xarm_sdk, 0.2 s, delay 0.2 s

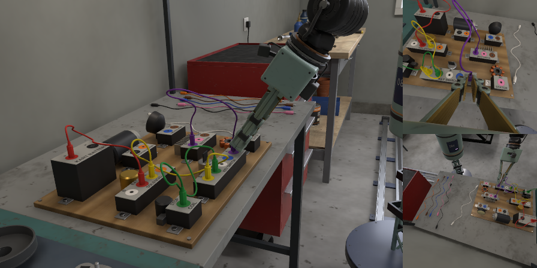R 769 251 81, 45 -34 -83, -60 -80 0, 11. Base. Camera 1008 1030 397, -17 -92 -34, -98 20 -5
arm.set_servo_cartesian([768.9, 250.9, 81.5, 179.7, -34.0, -36.6])
arm.set_gripper_position(53)
base.move(0.0, 0.0, 0.0)

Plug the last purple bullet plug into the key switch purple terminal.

arm.set_servo_cartesian([768.9, 251.0, 68.3, 179.7, -33.7, -36.5])
arm.set_gripper_position(0)
base.move(-0.1, -0.1, 0.0)
